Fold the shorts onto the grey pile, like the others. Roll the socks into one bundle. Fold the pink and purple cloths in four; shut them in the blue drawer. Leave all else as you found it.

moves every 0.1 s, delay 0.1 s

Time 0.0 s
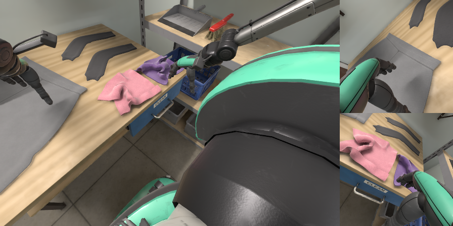C554 R523589351500600500426501567096t515488623i521606624m504606625r487607622l472604602e585481296 L407586322500600500574500433096t515512623i521394624m504394625r487393622l472396602e414565225 E453548

hold
E508499
E530497
E562495
E596492
E626489
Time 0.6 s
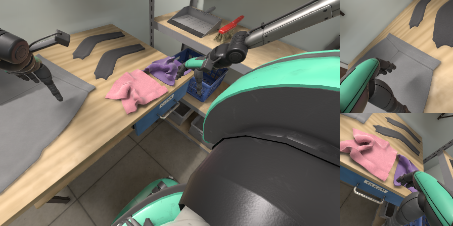C554 R533589348500600500432501574096t515488623i521606624m504606625r487607622l472604602e591481288 L416586330500600500568500427096t515512623i521394624m504394625r487393622l472396602e414565233 E458547

E646487
E656487
E653487
E638489
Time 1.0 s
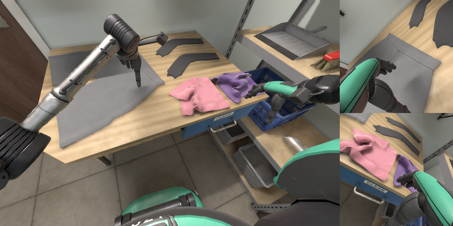C554 R591589314500600499480501598096t515488623i521606624m504606625r487607622l472604602e608481233 L480586359500600500520500402096t515512623i521394624m504394625r487393622l472396602e429566277 E489545

E611491
E576494
hold
hold
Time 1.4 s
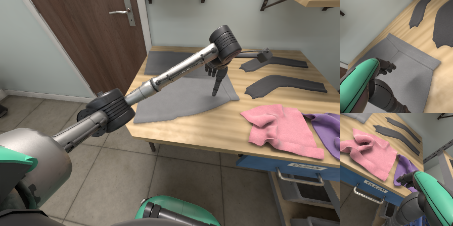C552 R621590260500600499530501595096t515488623i521606624m504606625r487607622l472604602e597482180 L546587352500600500471500404096t515512623i521394624m504394625r487393622l472396602e461567305 E518542

hold
hold
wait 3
E498491
E490467
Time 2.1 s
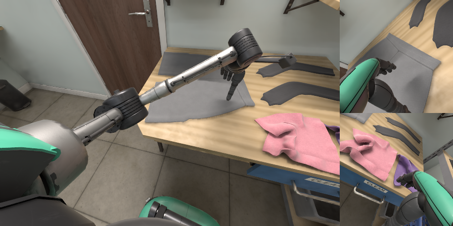C551 R623590252500600500536501593096t515488623i521606624m504606625r487607622l472604602e594482174 L553587349500600500465500406096t515512623i521394624m504394625r487393622l472396602e466567308 E522542

E479434
E468402
E462384
E463386
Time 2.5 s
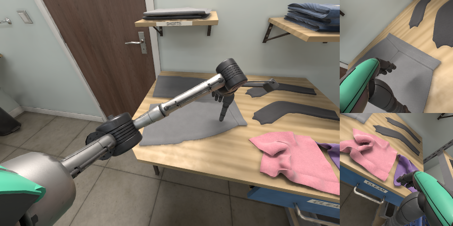C540 R621594257500600499530501595096t515488623i521606624m504606625r487607622l472604602e597486177 L546591350500600500470500404096t515512623i521394624m504394625r487393622l472396602e461571303 E518531

E470409
E482444
hold
hold
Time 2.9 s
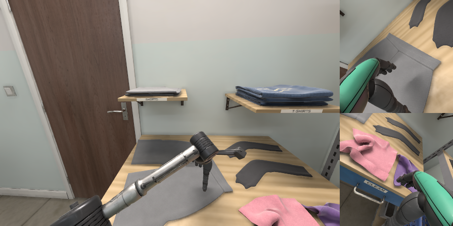C516 R615604271500600499517501599096t515488623i521606624m504606625r487607622l472604602e602496189 L528601353500600500484500401096t515512623i521394624m504394625r487393622l472396602e451581296 E510506

hold
hold
hold
hold
R499494502501500500500m500499500e500503492 L495496499501500500500r500501500
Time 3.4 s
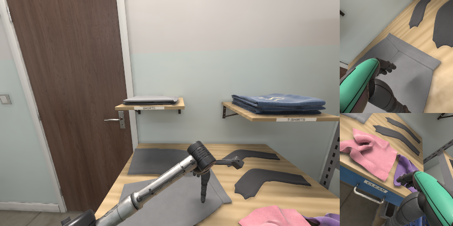C515 R615604272500600499516501599096t515488623i521606624m504606625r487607622l472604602e602496190 L528602354500600500484500401096t515512623i521394624m504394625r487393622l472396602e451581296 E510505

R497486505502500500500t500502501i500498501m500497500r500498500l500498501e499508482 L488491498502500500500t500498501i500502501m500502500r500503500l500502501
R494475509504500499500t500504501m500499500e498514472 L476483496504500499500t500496501m500501500
R491467513506500499500t500502501m500498500l500499500e499519469 L467477494505500499500t500498501m500502500l500501500
R489464517507500499500t500504501i500497501m500498500r500497500l500499501e502521472 L461474493506500498500t500495501i500504501m500502500r500502500l500501501
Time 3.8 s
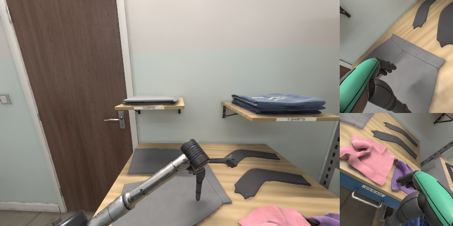C515 R613598275501600503516497599096t515490624i521604625m504604625r488605622l472602603e602499183 L521597352500600504484504401096t515510624i521396625m504395625r488396622l472398603e446582295 E510505

R488467520507500499500t500510502i500493502m500496500r500495500l500497502e507523480 L458476493506501499500t500490502i500507502m500504500r500504500l500503502
R487475522506500499500t500503500i500496500m500496500l500499501e512525489 L457481493506501499500t500498500i500503500m500504500l500501501
R486482523506500499500t500506501i500498500m500498500r500495500l500496502e515522498 L456483494506500499500t500495501i500502500m500502500r500505500l500504502
R485486524506500499500t500498499i500502499m500498500r500498500l500499501e516516506 L455485494506500499500t500486502i500507501m500504501
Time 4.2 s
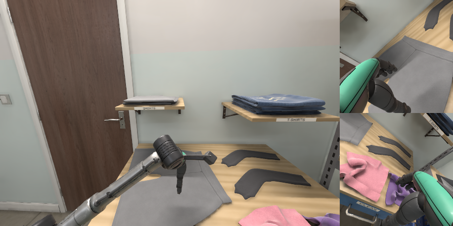C515 R609586283502599512516487598087t515497625i521598626m504600625r488600622l472601604e604508175 L505588350502599513483513402088t515503625i521402626m504399625r488400622l472399604e431582293 E510505

R484486526507500498500t500502499i500497499m500495500r500495500l500497501 L454484494506500499500t500498499i500502499m500505500r500504500
R481488527507500499500i500496500l501497501 L454486493506500499500i500502499r500503500l500501501
R480489528507500499500t500504500i500496500m500495500r500495500l500496502 L454487492506500499500t500506498i500500499m500504500r500505500
R479491529506500499500m500499500 L453488493506500499500t500500499i500503500m500505500l500503501
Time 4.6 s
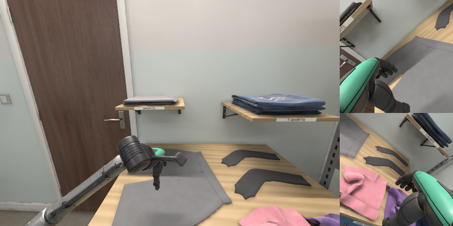C515 R601580296504597522516477596080t515500624i521595626m504595625r488594622l473593608e614517181 L485581347504597523484524404080t515500624i521406625m504404625r488406622l472403606e409582284 E510505

R478492530506500499500t500510501i500495500m500498500r500495500l499498501 L452489493505500500500t500493501i500504501m500502500r500505500l500506502
R476493531506500499500t500502500i500499500m500498500r500498500l500498501 L451491493505499499500t500498500i500502500m500501500r500502500l500502501
R475494532506500499500t500503500i500496500m500495500r500495500l500496501 L451492493505499499500t500496500i500504500m500505500r500505500l500503501e451476458
R474496533506500499500t500501499i500496500m500495500 L451495493506500499500i500502500m500505500
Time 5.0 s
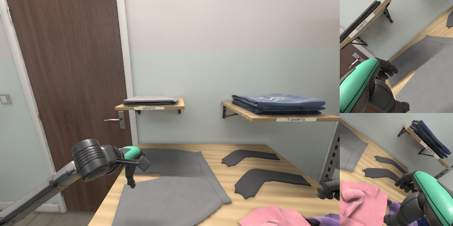C515 R593577307505596529516470594072t515505625i521592626m504593625r488590622l472591609e621526190 L467578344505595530484531406073t515496625i521409626m504407625r488410621l473409609e395579274 E510505

R475497531506500499500t500503500m500495500r500496500l500498500 L454496494505500499500t500496500i500504500m500505500l500503501
R482499523505500499500i500496500m500496500 L467498495504500499500m500503500l500501500
R488500515503500499500t500505500m500498500 L479498496i500503500r500501500e482459472
R493500509502500499500t500501500m500498500 L488499497501500500500t500496500i500501500e491476483
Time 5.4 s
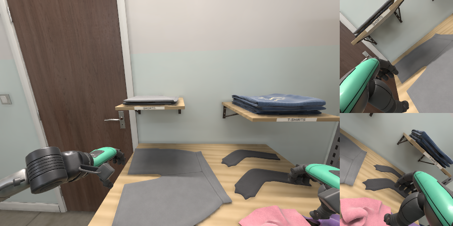C515 R584576318506593536516464592063t515508625i521586626m504587625r488586622l472588609e628551210 L451576342507593537484537409064t515493625i521414626m504414625r488413621l473412609e377558252 E510505

Rt500506500i500497500m500498500 Lt499500500m500501500
Rt500498500i500499500m500499500 Lt500498500i500501500m500501500
Lt500501500
Ri500501500 L499500500
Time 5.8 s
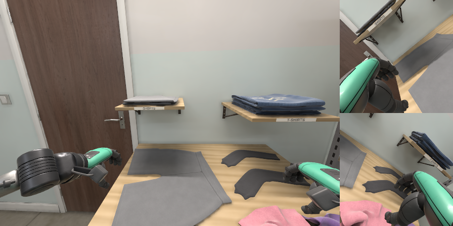C515 R583576320507593537515463591059t515510625i521584626m504585625r488586622l472588609e628553212 L450576342507593537484538409062t515491625i521414626m504414625r488414621l473412609e376555250 E510505

hold
hold
hold
B503503501
B509509503
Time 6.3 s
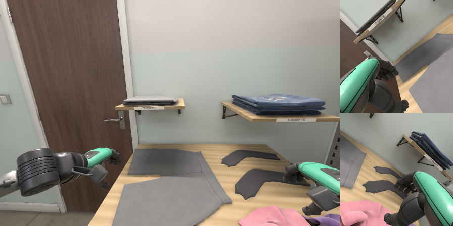C515 R583576320507593537515463591062t515508625i521585626m504585625r488586622l472588609e628553212 L450576342506593537484537409062t515491625i521415626m504414625r488414621l473412609e376556250 E510505

B518517506
B525525509
B532531511
B537536512
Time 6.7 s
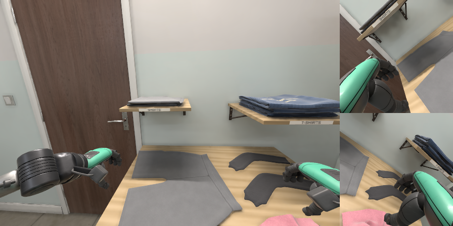C515 R583577320506593537515462591062t515508625i521585626m504585625r488586622l472588609e629553210 L449576342506593537484538409062t515492625i521415626m504414625r488414621l473412609e377556249 E510505

B540539513
B541542514
B541541514
B540540514
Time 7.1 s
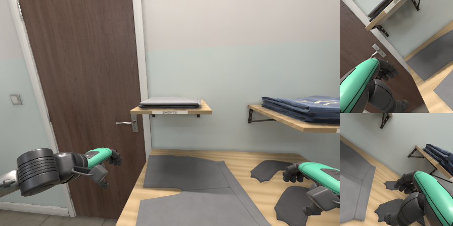C515 R583577320506593537515463591062t515508625i521585626m504585625r488586622l472588609e629553209 L450576342506593537484537409062t515492625i521415626m504414625r488414621l473412609e377556248 E510505

B536536512
B531531511
B524523508
B517516506
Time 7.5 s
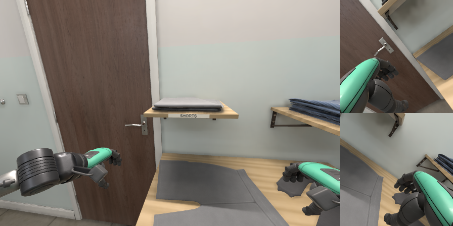C515 R583576319507593537515463592062t515508625i521585626m504585625r488586622l472588609e630553209 L450577342507593537484537408062t515492625i521415626m504414625r488414621l473412609e377556248 E510505

B509508502
hold
hold
hold
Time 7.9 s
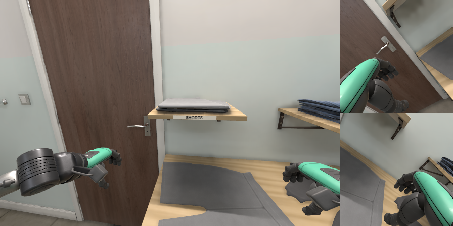C515 R583576320507593537515463591062t515508625i521585626m504585625r488586622l472588609e628553212 L450576342507593537484537409062t515492625i521415626m504414625r488414621l473412609e376556250 E510505

hold
hold
R500499500 L500499500
R500495499e500498500 L500494499e501499500
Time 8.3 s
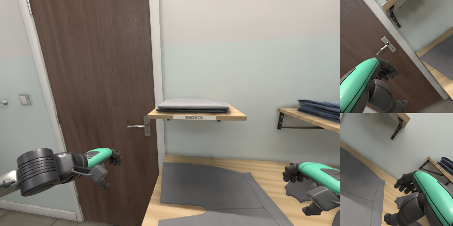C515 R583576320507593537515463591062t515508625i521585626m504585625r488586622l472588609e628553212 L450576342506593537484537409062t515492625i521415626m504414625r488414621l473412609e376556250 E510505

R500488499e499495500 L500488499e501496499
R500482499501500500500e498491499 L500483499501500500500e502491499
R500479499e498487499 L500479499e502487499
R500476499e498487500 L500476499e503489500
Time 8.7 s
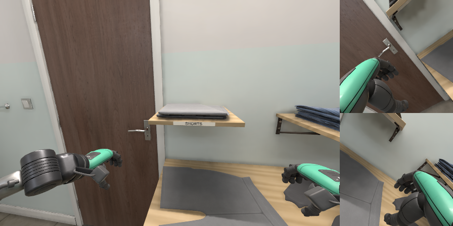C513 R583577322507592538515462591062t515508625i521585626m504585625r488586622l472588609e628556215 L450577345506592538484538409062t515492625i521415626m504415625r488414622l473412609e377559253 E510505

R500470500e497487502 L500470500e504490502
R500472500e497487502 L500472500e505490502
R499476500e497486501 L500475500e504488501
R500479500e497485500 L500478500e504487500
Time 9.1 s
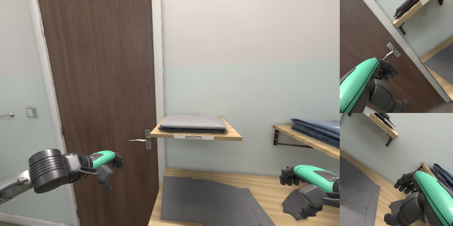C511 R584576326507592538516462591062t515508625i521585626m504585625r488586622l472588609e628562219 L451576349506592538484538409062t515492625i521415626m504415625r488414622l473412609e379565258 E510505

R500478500e497484500 L500478500e504486499
R500477500e497483500 L500477500e503484499
R500476500e497482500 L500477500e503483499
R500479500e497482500 L501479500e503483499
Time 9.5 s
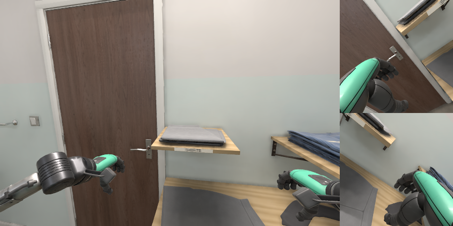C509 R585577331507592538516462591062t515508625i521585626m504585625r488586622l472588609e627566223 L452577353506592538484538409062t515492625i521415626m504415625r488414622l473412609e381570262 E510505

R500479500e497482500 L500479500e503483499
R500479500e497483500 L500478500e503483499
R500477500e497482500 L500477500e503483500
R500477500e497482501 L500477500e503482500
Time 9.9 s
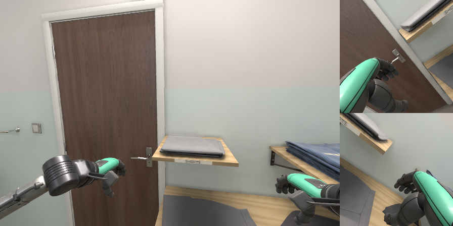C508 R586579334507592538516462591062t515508625i521585626m504585625r488586622l472588609e627569226 L452579357507592538484538409062t515492625i521415626m504415625r488414622l473412609e383574265 E510505

R500479500e497483501 L500479500e503482500
R500480500e497483500 L500480500e503483499
R500479500e497482500 L500479501e503481499
R500478500e498480500 L500478501e502480499
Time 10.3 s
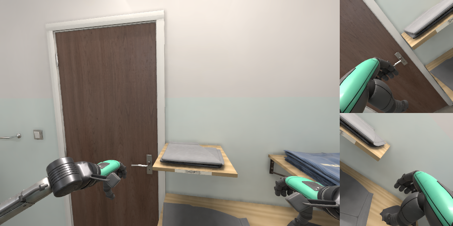C507 R586580336507592538516462591062t515508625i521585626m504585625r488586622l472588609e626571229 L453580359506593537484538409062t515492625i521415626m504415625r488414622l473412609e385576268 E510505

R500479500499500500500e498482501 L500479500e502481500
R500481500e497485502 L500480500e503484500
R500482501e497485501 L500482500499500500500e503484499
R500485501e497484498 L500485500e502484498
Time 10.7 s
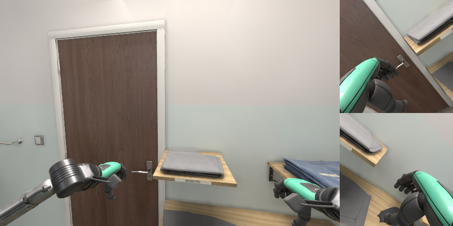C506 R586581338507593537516463591062t515508625i521585626m504585625r488586622l472588609e625574231 L453581361506593537484538409062t515492625i521415626m504415625r488414622l473412609e386578269 E510505

R500490500e498490498 L501491500e502490498
Re498499499 L500496500e502498499
hold
hold
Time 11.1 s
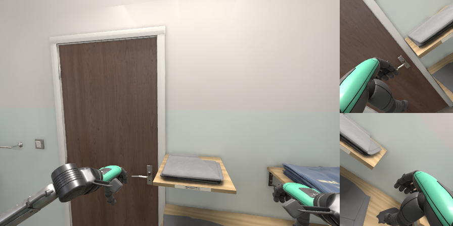C506 R586584338507593537516463591062t515508625i521585626m504585625r488586622l472588609e624576231 L453583361507593537484537409062t515492625i521415626m504415625r488414622l473412609e387580269 E510505

hold
hold
R500498500
E497508
E491532
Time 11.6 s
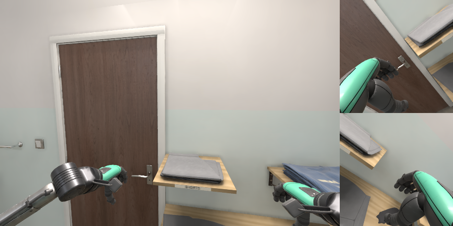C506 R586583338507593537516463591062t515508625i521585626m504585625r488586622l472588609e624576231 L453583361507593537484537409062t515492625i521415626m504415625r488414622l473412609e387580269 E510505

E482565
E474598
E469616
E469614
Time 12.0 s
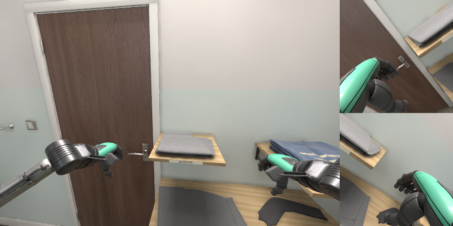C521 R578577344504593537509463592062t515508625i521585626m504585625r488586622l472588609e624570239 L443577357504593537491537408062t515492625i521415626m504415625r488414622l473412609e384574260 E506520

E475591
E485556
hold
hold
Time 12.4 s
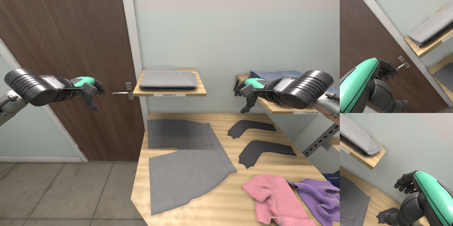C541 R566569352500593537500463593062t515508625i521585626m504585625r488586622l472588609e622562253 L431569352500593537500537407062t515492625i521415626m504415625r488414622l473412609e381566250 E501540

hold
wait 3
R500500500 L500500500
R500502500e500504500 L500502500e500504500
R500506500e499510500 L500506500e501509500
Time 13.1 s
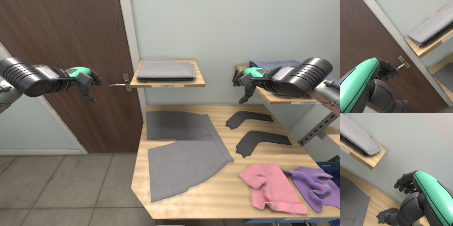C543 R565568353500593537499463593062t515508625i521585626m504585625r488586622l472588609e622561254 L430568352500593537501537407062t515492625i521415626m504415625r488414622l473412609e381565249 E500542

R500511500e499516501 L500512500e501515501
R500515500e499520501 L500515500e501519501
R500519500e499524501 L501520500e501524501
R500522500e499526501 L501522500e501525501
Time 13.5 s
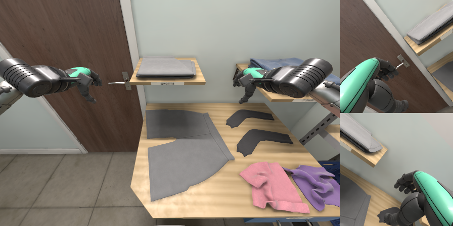C543 R565568353500593537499463593062t515508625i521585626m504585625r488586622l472588609e621562254 L430568352500593537501537407062t515492625i521415626m504415625r488414622l473412609e382566249 E500542

R500526500e499527500 L500526500e501527500
R500527500e499527500 L500526500e500526499
R500523500e500525501 L500523500e500524500
R500522500e500524501 L500523500e500524501
